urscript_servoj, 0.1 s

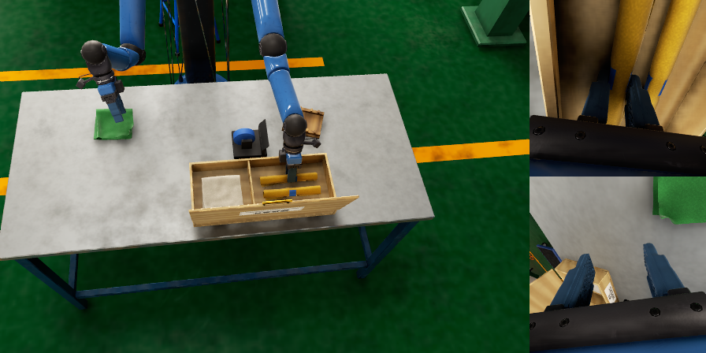R joints 23 19 123 24 -115 -98, 540 -323 1009, 51 18 -84, -86 4 -51, 60. L joints 3 57 34 2 -70 -97, 798 248 889, 34 -2 -94, 94 -5 34, 23. Torso joints 636. Base. Camera 1534 -88 2312, -46 15 -88, 18 98 8
servoj([0.4032, 0.3304, 2.1511, 0.4133, -2.0070, -1.7118]) # right
rq_move(92) # right
servoj([0.0578, 0.9935, 0.5862, 0.0422, -1.2297, -1.6905]) # left
rq_move(193) # left
set_torso([0.636])
set_base([0.000, 0.000, 0.0000])

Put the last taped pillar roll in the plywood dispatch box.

servoj([0.0583, 1.0028, 0.5673, 0.0440, -1.2169, -1.6914]) # left
rq_move(152) # left
set_base([0.000, 0.000, 0.0003])
